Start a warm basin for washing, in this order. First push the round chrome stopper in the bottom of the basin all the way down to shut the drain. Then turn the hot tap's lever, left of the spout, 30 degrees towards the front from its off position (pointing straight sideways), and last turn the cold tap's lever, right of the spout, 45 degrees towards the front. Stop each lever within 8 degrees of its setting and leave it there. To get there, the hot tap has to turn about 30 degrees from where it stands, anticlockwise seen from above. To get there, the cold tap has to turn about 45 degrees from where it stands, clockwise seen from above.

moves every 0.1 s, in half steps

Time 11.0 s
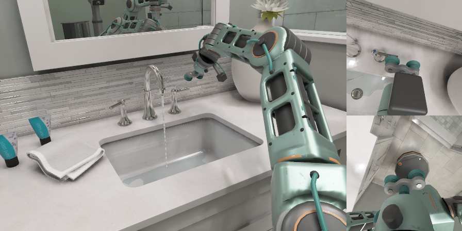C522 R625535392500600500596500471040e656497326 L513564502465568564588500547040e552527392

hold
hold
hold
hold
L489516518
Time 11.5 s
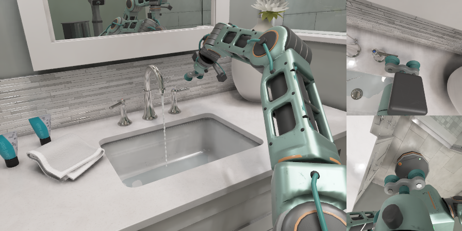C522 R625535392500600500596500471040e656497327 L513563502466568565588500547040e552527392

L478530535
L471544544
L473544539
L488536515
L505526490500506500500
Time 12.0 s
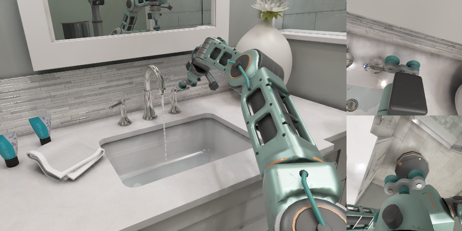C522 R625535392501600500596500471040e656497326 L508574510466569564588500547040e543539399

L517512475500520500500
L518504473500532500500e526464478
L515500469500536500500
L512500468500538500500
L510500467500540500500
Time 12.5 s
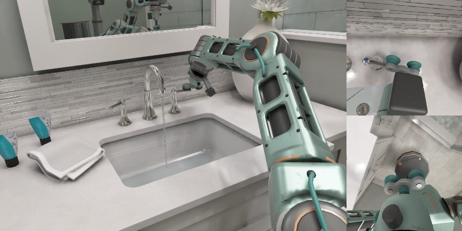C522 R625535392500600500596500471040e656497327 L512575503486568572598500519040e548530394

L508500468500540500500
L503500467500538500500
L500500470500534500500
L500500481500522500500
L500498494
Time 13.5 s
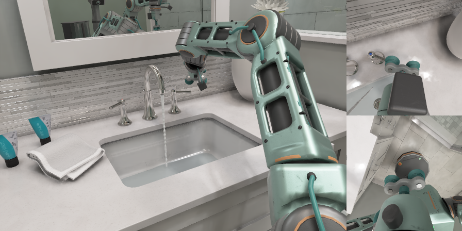C522 R625535392500600500596500471040e656497327 L515563491506568573600500492040e544519387

L549422447
L560422454
L560426458
L553436463e541470460
L542450468e532480470
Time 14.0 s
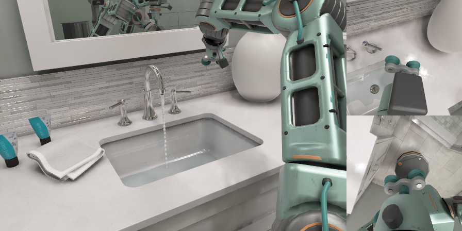C522 R625535392500600500596500471040e656497327 L530544480506568573600500492040e556507375

L524472483
hold
hold
hold
hold
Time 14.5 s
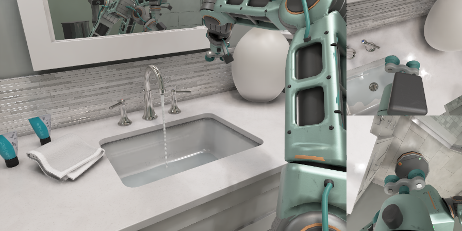C522 R625535392500600500596500471040e656497327 L532542479506568573600500492040e558506372

hold
hold
hold
hold
hold
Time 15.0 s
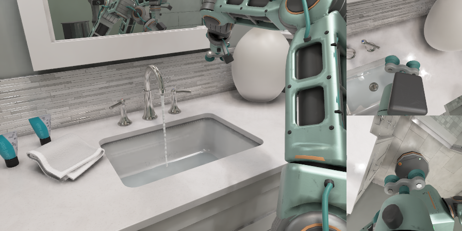C522 R625535392500600500596500471040e656497326 L532542479506568573600500492040e558506372

hold
hold
hold
hold
hold
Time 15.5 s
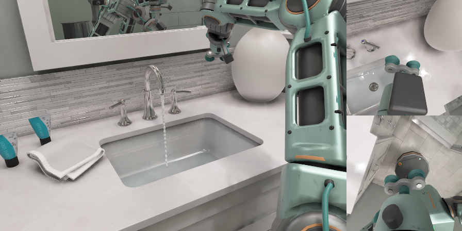C522 R625535392500600500596500471040e656497326 L532542479506568573600500492040e558506372

hold
hold
hold
hold
hold
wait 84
done
